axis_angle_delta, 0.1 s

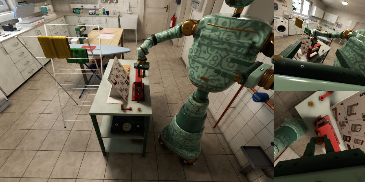R 343 -410 263, 0 0 -100, 45 -89 0, 27. L 438 102 593, -21 -98 -7, -98 20 9, 110. Base. Camera 1022 149 834, -58 -51 -64, -68 74 2

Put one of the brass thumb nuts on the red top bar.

right position: 0.4 0.4 -1.3; rotation: 0.44 -0.84 0.33 0.1; gripper: 1.7
left position: 0.0 0.0 0.0
base: 0.0 0.0 0.0
